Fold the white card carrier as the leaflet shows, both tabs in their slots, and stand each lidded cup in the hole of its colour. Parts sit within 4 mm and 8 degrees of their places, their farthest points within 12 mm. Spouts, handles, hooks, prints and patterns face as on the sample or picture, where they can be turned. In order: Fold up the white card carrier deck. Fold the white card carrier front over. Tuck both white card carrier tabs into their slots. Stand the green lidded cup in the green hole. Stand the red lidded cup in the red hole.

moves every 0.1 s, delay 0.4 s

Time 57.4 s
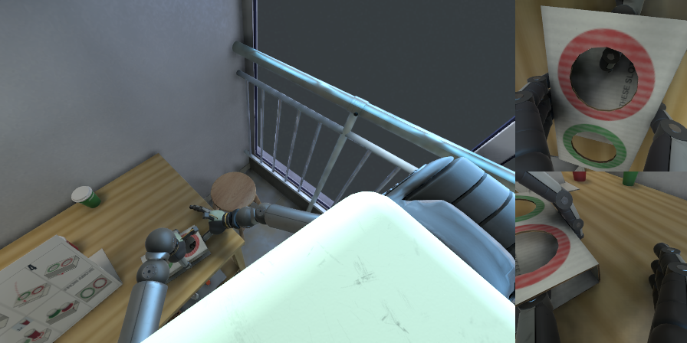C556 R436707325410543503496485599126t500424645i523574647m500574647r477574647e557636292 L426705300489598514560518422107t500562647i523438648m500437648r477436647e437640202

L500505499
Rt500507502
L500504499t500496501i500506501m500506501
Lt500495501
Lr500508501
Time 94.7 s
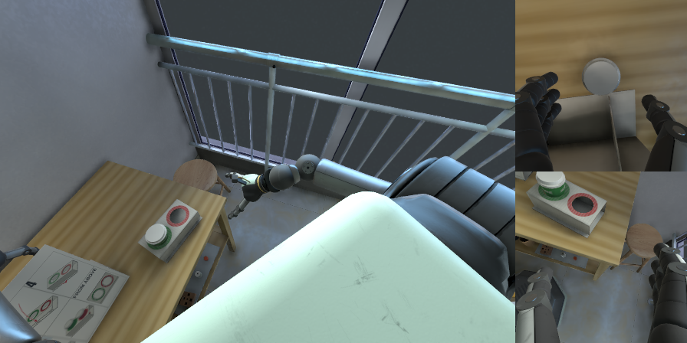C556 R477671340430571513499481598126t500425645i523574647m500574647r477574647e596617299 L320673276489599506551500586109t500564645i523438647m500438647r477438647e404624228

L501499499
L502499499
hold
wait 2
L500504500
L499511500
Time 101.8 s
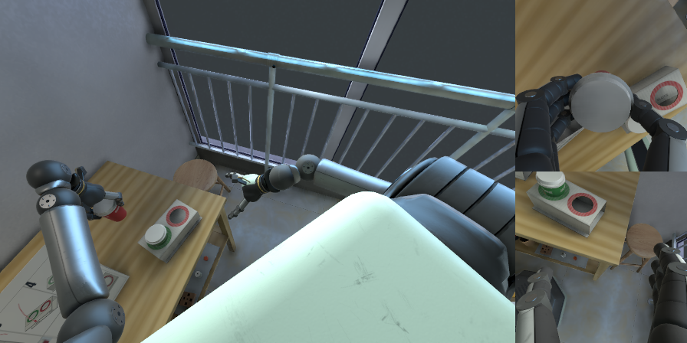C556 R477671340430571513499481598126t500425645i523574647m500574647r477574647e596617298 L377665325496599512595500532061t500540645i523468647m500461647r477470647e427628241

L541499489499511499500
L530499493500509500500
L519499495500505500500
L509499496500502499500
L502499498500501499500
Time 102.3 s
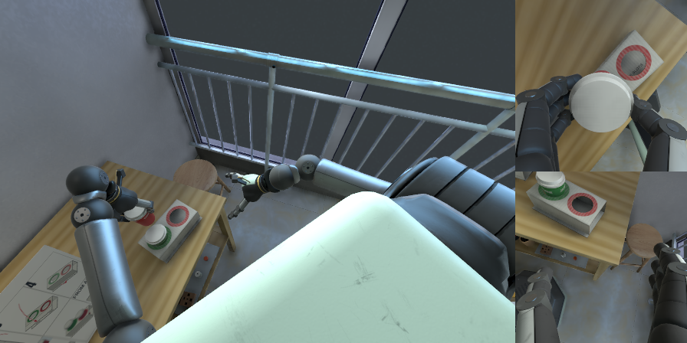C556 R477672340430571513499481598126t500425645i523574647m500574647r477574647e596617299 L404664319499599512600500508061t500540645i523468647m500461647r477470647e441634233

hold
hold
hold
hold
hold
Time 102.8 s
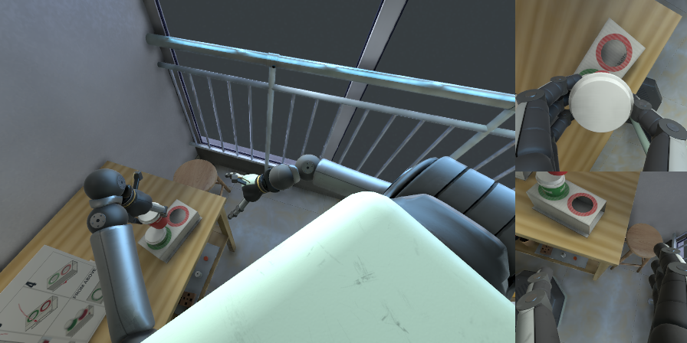C556 R477672340430571513499481598126t500425645i523574647m500574647r477574647e596617299 L411664318500599512600500501061t500540645i523468647m500461647r477470647e444635231

L499499498
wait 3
L503500505
L507503512
L512507522
L515511528e490493515
L512516524
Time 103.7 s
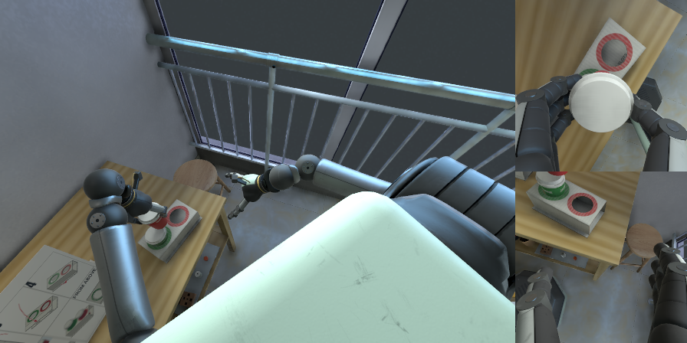C556 R477672340430571513499481598126t500425645i523574647m500574647r477574647e596617299 L412665319500599512600500501061t500540645i523468647m500461647r477470647e444635232

L508520516
L504524507
L502526501
L500527499
L500526498
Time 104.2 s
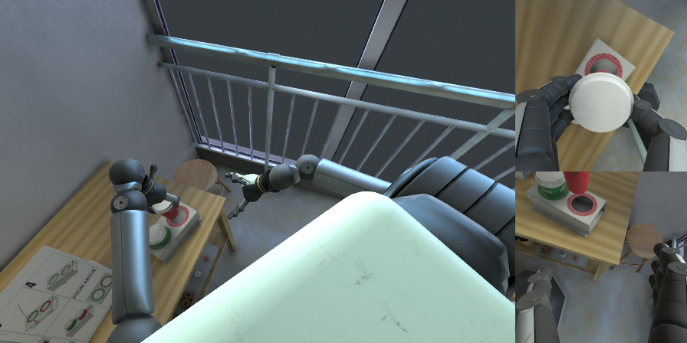C556 R477672340430571513500482598126t500425645i523574647m500574647r477574647e596617298 L418673331500599512600500501061t500540645i523468647m500461647r477470647e440632238

L500524498
L500521499
L500517499
L499512498
L499509498
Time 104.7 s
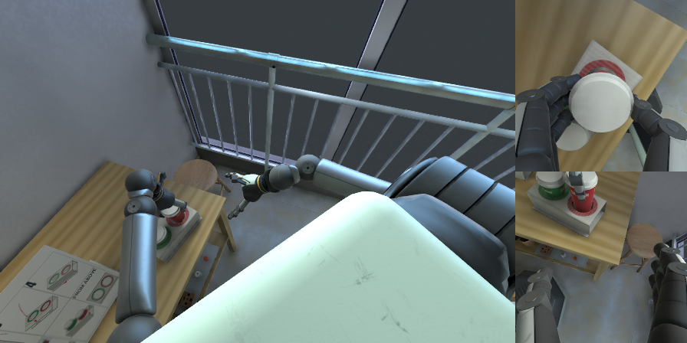C556 R477672340430571513499481598126t500425645i523574647m500574647r477574647e596617298 L418687332500599512600500501061t500540645i523468647m500461647r477470647e441633237

L500508498t500492499i500505499m500505499r500506499
Lt500497500i500502500m500502500r500502500
L500501499t500501500i500499500m500499500r500499500
hold
Li500499500m500499500r500499500
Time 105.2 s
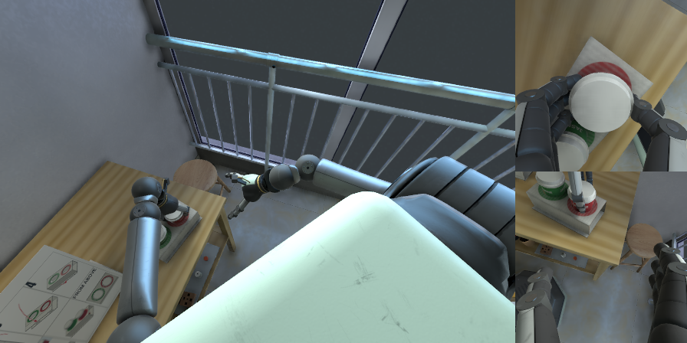C556 R477672340430571513499481598126t500425645i523574647m500574647r477574647e596617298 L418695332500599512600500501061t500541645i523468646m500462646r477470647e440633237

Lt500501500i500498500m500498500r500499500
Lt500503500i500497500m500496500r500497500
Lt500507500i500491500m500493500r500491500
Lt500511500i500486500m500491500r500485500
Lt500515500i500485500m500490500r500484500
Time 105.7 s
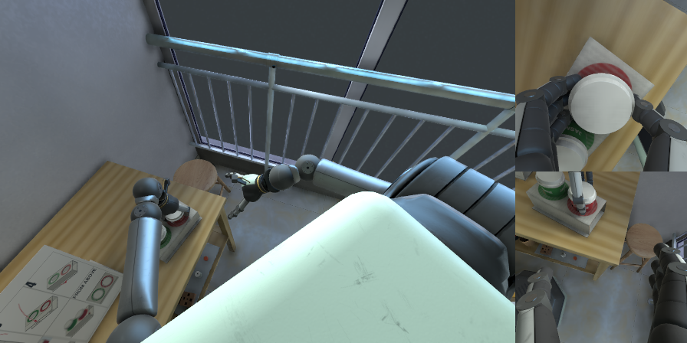C556 R476672340430571513499482598126t500425645i523574647m500574647r477574647e596617298 L418695332500599512600500501065t500542645i523467647m500460646r477468647e440633237

Lt500509500i500489500m500492500r500487500
Lt500503500m500496500
Lt500498500i500497500m500499500
hold
hold
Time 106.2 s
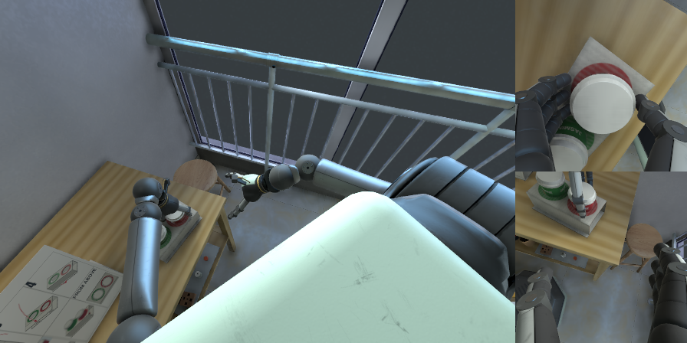C556 R476672340430571513499481598126t500425645i523574647m500574647r477574647e596617298 L418695332500599512600500501090t500556645i523451647m500448647r477451647e440633237

hold
L500493498t500501500i500498500m500499500r500499500
L500485497t500505500i500495500m500496500r500495500
L500478497i500495500m500495500
L500473496t500501500i500499500m500499500r500499500
L500471494t500503500i500497500m500498500r500498500
L501472489t500506500i500494500m500495500r500495500
L504471480t500509500i500491500m500491500r500491500
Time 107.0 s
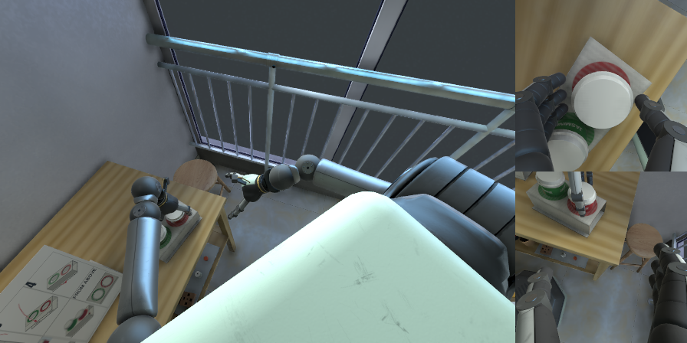C556 R477672340430571513499481598126t500425645i523574647m500574647r477574647e596617298 L418691331500599512600500501094t500556645i523445647m500445647r477445647e441633236

L506471472t500511500i500490500m500489500r500489500
L506471469t500509500i500489499r500491499
L506474470t500507501i500491500m500491500r500493500
L505481477i500494500r500494500
L503488485t500503500
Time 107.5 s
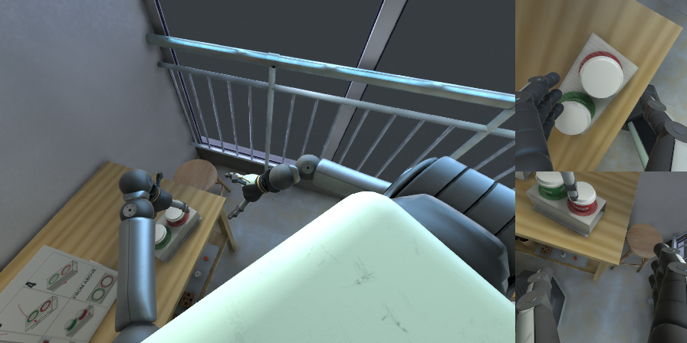C556 R477672340430571513499482598126t500425645i523574647m500574647r477574647e596617298 L420676325500599513600500501109t500564645i523437647m500437647r477437647e442635230

L501494492t500504499r500498500
hold
hold
hold
hold
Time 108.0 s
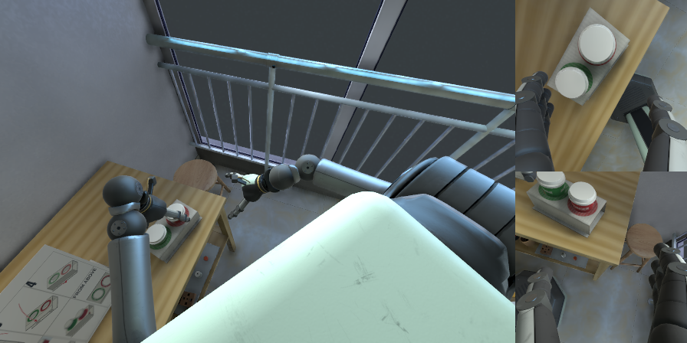C556 R476672340430571513499481598126t500425645i523574647m500574647r477574647e595617299 L422665314500599513600500501126t500573645i523426647m500426647r477426647e444638224

hold
hold
hold
hold
hold
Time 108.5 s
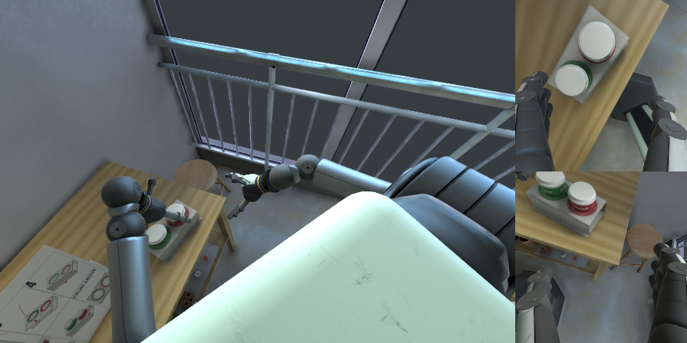C556 R476672340430571513499481598126t500425645i523574647m500574647r477574647e596617299 L422665313500599512600500501126t500576644i523426647m500426647r477426647e444638224

hold
hold
hold
hold
hold
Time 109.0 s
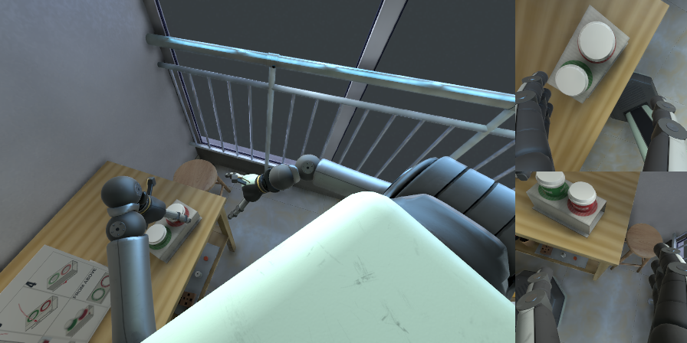C556 R476672340430571513499481598126t500425645i523574647m500574647r477574647e596617299 L422665313500599512600500501126t500576644i523426647m500426647r477426647e444638224

done
